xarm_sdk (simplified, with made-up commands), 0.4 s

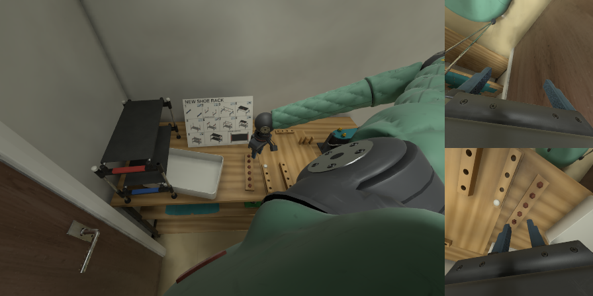R 428 -519 969, 1 2 -100, -7 100 2, 34. L 155 298 697, 49 -6 -87, 21 98 5, 110. Base. Head -38 50. Camera 112 -51 1656, 51 -40 -77, -62 -79 0
right.set_servo_cartesian([428.3, -519.4, 968.5, 179.1, 0.8, -175.8])
right.set_gripper_position(263)
left.set_servo_cartesian([154.8, 298.2, 697.0, 176.7, 29.3, 166.3])
left.set_gripper_position(850)
base.move(0.0, 0.0, 0.0)
head.move(-38.2, 49.8)

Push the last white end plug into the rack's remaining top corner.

right.set_servo_cartesian([399.1, -586.2, 909.2, 180.0, -0.1, -184.7])
left.set_servo_cartesian([154.9, 298.3, 696.9, 176.7, 29.3, 166.3])
base.move(0.0, -0.1, 0.0)
head.move(-38.1, 49.8)
